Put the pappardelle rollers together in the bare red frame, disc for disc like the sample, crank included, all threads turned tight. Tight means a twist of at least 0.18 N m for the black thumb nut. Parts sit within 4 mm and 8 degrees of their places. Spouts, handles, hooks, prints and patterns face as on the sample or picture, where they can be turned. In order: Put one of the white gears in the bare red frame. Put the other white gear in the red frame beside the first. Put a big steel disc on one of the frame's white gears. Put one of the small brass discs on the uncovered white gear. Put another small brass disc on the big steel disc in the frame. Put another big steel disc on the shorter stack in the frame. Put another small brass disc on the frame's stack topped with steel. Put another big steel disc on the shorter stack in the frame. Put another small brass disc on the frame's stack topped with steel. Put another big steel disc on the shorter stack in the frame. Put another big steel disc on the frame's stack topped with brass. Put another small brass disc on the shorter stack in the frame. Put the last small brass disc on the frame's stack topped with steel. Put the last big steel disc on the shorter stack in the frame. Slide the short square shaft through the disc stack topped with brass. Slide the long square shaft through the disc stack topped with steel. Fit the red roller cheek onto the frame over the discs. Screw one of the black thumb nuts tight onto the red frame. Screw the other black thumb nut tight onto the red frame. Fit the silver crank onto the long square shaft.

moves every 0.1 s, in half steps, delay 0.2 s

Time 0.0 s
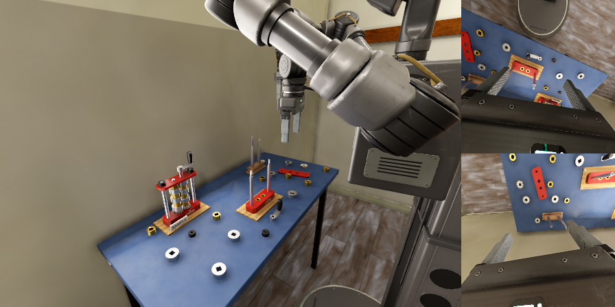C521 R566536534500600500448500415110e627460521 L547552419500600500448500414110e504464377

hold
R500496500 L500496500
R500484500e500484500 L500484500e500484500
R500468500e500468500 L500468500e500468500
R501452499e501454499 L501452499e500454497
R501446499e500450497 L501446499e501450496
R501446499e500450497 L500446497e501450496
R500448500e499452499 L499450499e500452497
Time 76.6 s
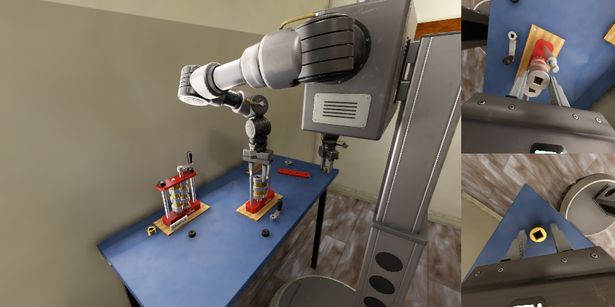C521 R627636519500600500521500402049e662518545 L523605443500600500415500552042e472509423

hold
hold
hold
hold
hold
R499492499 L501492499
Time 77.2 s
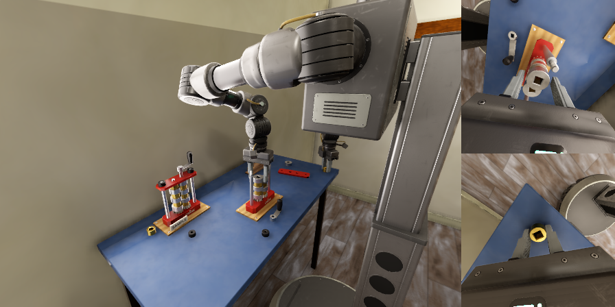C521 R627636519500600500522500402030e662518545 L523605443500600500415500552054e472509423

R499478499 L501474499
R487462488503498500500 L493458490
R471452467501494499500 L478450474
R445448442500488500500 L458454452
R424448426500482500500e406522524 L436466434
R411452416500478500500 L417480422500498500500
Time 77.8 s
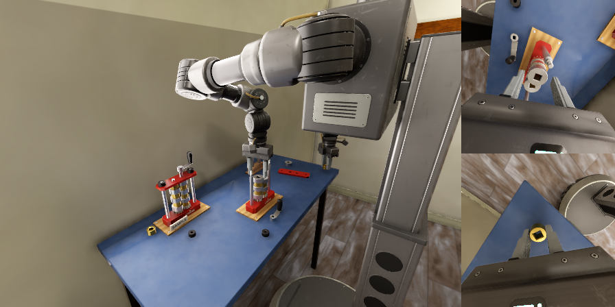C521 R625630516500600500523500403030e662516545 L521598441500600500415500552054e470504421

R408456414499478499500 L404492415500494500500e430480376
R407456412499478499500 L393498418500486500500e435480359
R408456414501478499500 L385504427499480499500
R407456415501478499500 L375510437497474500500
R407456412501480499500e255490428 L371514447500470500500
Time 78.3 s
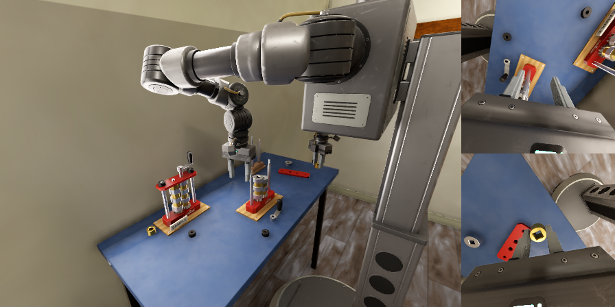C521 R602617494500600500542500409030e615525549 L498593421500600501412500547054e451497388

R408456411500480500500e268458402 L370516454500468500500
R414456411500480500500e297444388 L369514461500468500500
R415456406499478499500e325426379 L366514467499468501500
R419458405499480499500e361426377 L370512471500472503500
R415460406500480500500e392434384 L372514475500476503500
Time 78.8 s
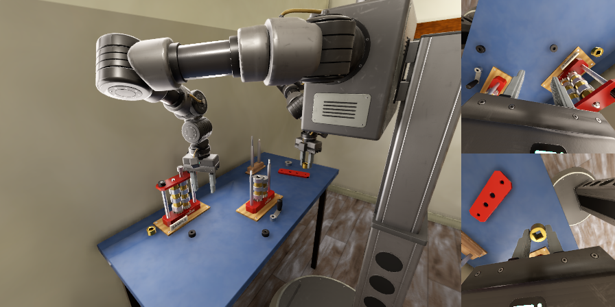C521 R579606473500600500557501418030e561515525 L465596409501600500403501523054e448496359

R411462408500480500500e422446405 L373516477501478501500
R403464419500480500500e447450428 L375526484500486500500
R393466435499480501500e466450449 L378538492
R387474459499484501500 L394560507500508503500
R387484489499488501500 L421586525500524503500
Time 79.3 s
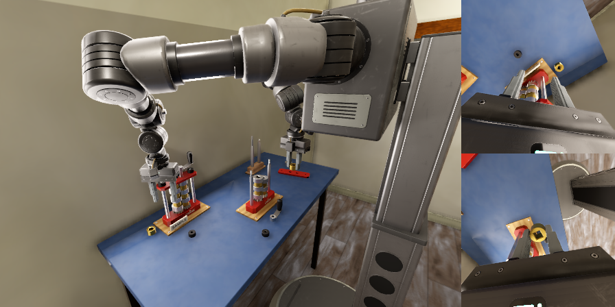C521 R559597453500600501570500428030e543503505 L436600404501600500400501505054e448497354

R398496511 L456604532500532503500
R416506522499496501500 L482604530499528501500
R447514521e507518513 L498582520500516503500
R475516512 L505554510501508501500
R494512503 L504528504
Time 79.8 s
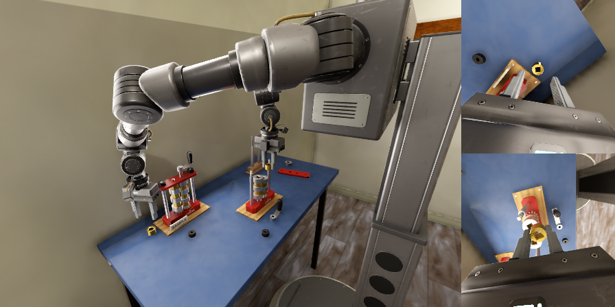C521 R533594450500600500576500435030e541497502 L418621408501600500402501521054e450512371

R501506499
hold
L501500501
hold
hold
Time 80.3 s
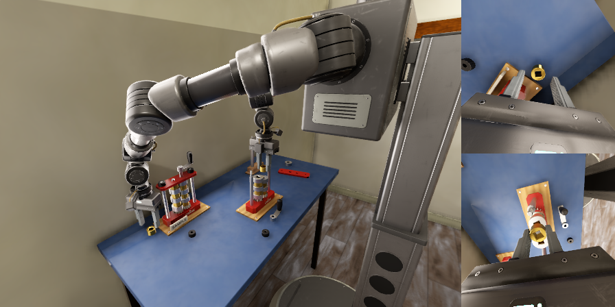C521 R530597451500600500576500435030e542500503 L419628409500600500403500525054e452518375

hold
hold
L500498500500500500495
hold
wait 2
R499506501 L500508500500498500500
